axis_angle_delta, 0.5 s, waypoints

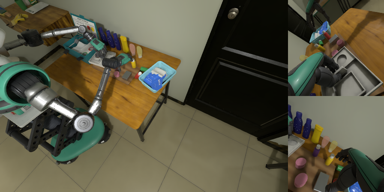R 525 -395 863, 22 17 -96, 98 -4 22, 85, tips 15 -4 124, 21 97 125, 4 97 125, -12 97 122, -27 94 107. L 574 -136 801, 0 1 -100, 6 100 1, 2, tips 17 -38 124, 22 -56 126, 5 -54 125, -12 -51 122, -28 -52 109. Base. Camera 31 -874 1528, 42 30 -86, 47 -88 -7

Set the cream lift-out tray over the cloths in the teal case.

right position: 0.0 0.1 0.0; gripper: 8.5; thumb: 0.0 0.0 0.0; index: 0.0 0.0 0.0; middle: 0.0 0.0 0.0; ring: 0.0 0.0 0.0; little: -0.1 0.4 -0.1
left position: 0.0 1.1 4.0; rotation: -0.78 -0.58 0.24 0.1; gripper: 0.0; thumb: -0.1 -2.6 -1.2; index: -0.3 1.6 -0.7; middle: 0.0 0.5 -0.3; ring: 0.1 0.4 -0.1; little: 0.0 0.0 0.0
base: 0.0 0.1 0.0
